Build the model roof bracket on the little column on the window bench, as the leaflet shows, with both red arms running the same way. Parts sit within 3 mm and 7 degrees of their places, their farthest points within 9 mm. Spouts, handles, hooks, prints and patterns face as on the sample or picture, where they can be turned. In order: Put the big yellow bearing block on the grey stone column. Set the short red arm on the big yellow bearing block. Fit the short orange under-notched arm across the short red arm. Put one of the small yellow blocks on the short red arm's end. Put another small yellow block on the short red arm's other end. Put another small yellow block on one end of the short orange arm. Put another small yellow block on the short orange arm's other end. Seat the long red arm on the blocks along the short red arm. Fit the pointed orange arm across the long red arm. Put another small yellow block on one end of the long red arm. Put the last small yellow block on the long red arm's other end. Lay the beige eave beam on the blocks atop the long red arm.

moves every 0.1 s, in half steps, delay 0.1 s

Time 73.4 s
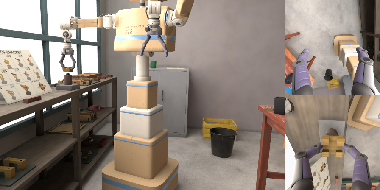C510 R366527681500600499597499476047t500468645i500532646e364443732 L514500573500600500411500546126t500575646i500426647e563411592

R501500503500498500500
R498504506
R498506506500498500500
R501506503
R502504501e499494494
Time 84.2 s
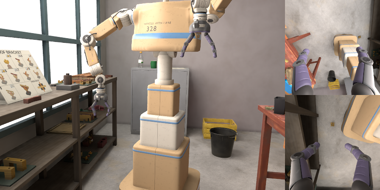C510 R431601641500600500599500487069t500457646i500543646e410480655 L563500526500600500407500536126t500575646i500426647e609411549

hold
hold
R502502501 L503502502
R502512501e501518510 L502512501e498522496
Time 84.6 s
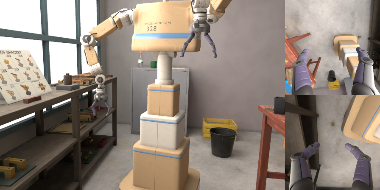C510 R431601641500600500599500487069t500457646i500543646e410480655 L563500526500600500407500536126t500575646i500426647e609411549

R502522501e500530519 L502522501e499538494
R501530503e499540521 L502532504e501550496
R502538501e500546514 L503538502e501552496
R502546501e504554512 L503548502e499560494
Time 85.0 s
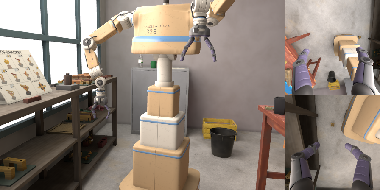C510 R431607641500600500599500487069t500457646i500543646e410485658 L563506526500600500407500536126t500575646i500426647e610418548

R502554501e508560510 L502556501e498564492
R502548501e506554509 L502548501e497558493
R502542501e503548507 L502542501e498552496
R501538503e500544507 L501538503e498548496
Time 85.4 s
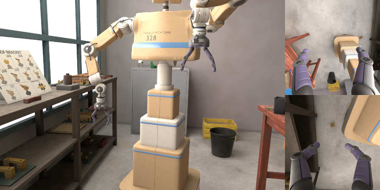C510 R431618641500600500599500487069t500457646i500543646e411497660 L563517526500600500407500536126t500575646i500426647e610430547

R502540501e501546506 L502542504e498550496
R502542501e502548504 L503542502e498550496
R502540501e501546506 L503540502e498550496
R502538501e499544504 L502538501e498548496
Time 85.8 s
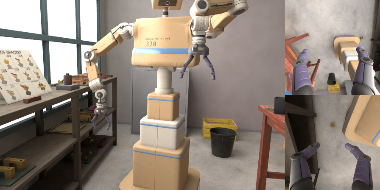C510 R431627641500600500599500487069t500457646i500543646e411506662 L563526526500600500407500536126t500575646i500426647e611440546

R502540501e501546506 L502540501e498550496
R502540501e499546504 L502540501e498548496
R500540500e499546504 L502542501e498550496
R500542500e501548506 L501542503e499552494
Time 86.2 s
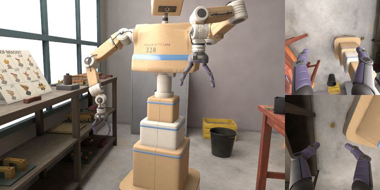C510 R431636641500600500599500487069t500457646i500543646e411516663 L563535526500600500407500536126t500575646i500426647e611450546

R501544503e502548504 L502544504e499554494
R501542503e502546504 L503542502e499550494
R501538503e499544504 L502540501e498548496
R502538501e499546504 L502540501e496550495
